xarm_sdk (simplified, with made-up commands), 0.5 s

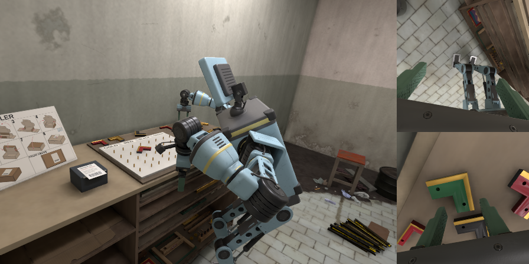R 414 -669 935, 0 1 -100, -99 -10 0, 52. L 371 381 1043, 1 -26 -97, 0 -97 26, 110. Base. Camera 367 1129 1486, -5 -94 -34, -99 1 11
right.set_servo_cartesian([413.7, -668.7, 934.9, -179.9, 0.4, -84.1])
right.set_gripper_position(404)
left.set_servo_cartesian([370.6, 381.5, 1043.0, 165.0, -0.4, 0.1])
left.set_gripper_position(850)
base.move(0.0, 0.0, 0.0)

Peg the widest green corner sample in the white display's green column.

right.set_servo_cartesian([412.5, -670.8, 933.4, -180.1, -0.1, -84.7])
left.set_servo_cartesian([370.7, 381.7, 1042.8, 165.1, -0.3, 0.1])
base.move(-0.2, 0.1, 0.0)
